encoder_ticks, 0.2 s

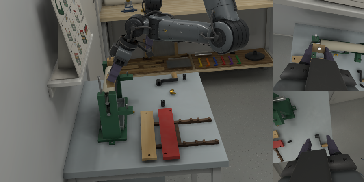R joints -24 64 -38 125 -24 -55 89, 188 -285 954, 18 0 -98, 1 -100 0, 54. L joints -20 30 -40 126 34 -66 13, 328 166 1022, 49 -3 -87, -5 -100 0, 41. Torso joints 674. Base. Camera 195 1562 1648, 3 -89 -45, -100 1 -9
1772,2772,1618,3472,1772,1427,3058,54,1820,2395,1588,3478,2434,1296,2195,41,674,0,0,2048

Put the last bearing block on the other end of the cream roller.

1772,2772,1618,3472,1771,1427,3058,54,1828,2381,1615,3464,2427,1291,2209,31,674,0,0,2048
